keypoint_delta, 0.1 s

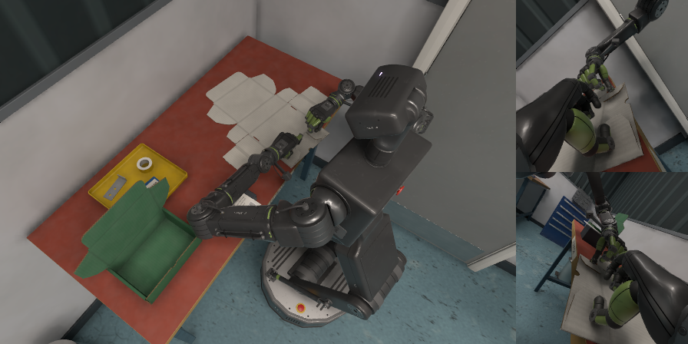R 251 1062 817, -42 82 -39, -59 -57 -57, 18, tips 17 24 107, 17 70 107, 6 44 75, -10 40 66, -21 39 60. L 178 1062 743, 39 81 43, -54 58 -61, 17, tips 17 -24 107, 17 -69 108, 6 -44 74, -10 -40 66, -22 -39 59. Base. Camera 1969, 3 86 51, 100 -3 0

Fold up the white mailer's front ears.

R502478503502503501497498496t500500500i500500500m500500499r500500499l500500500 L497477497498502498502497503t500500500i500499500m500500500r500500500l500500500 B500500500
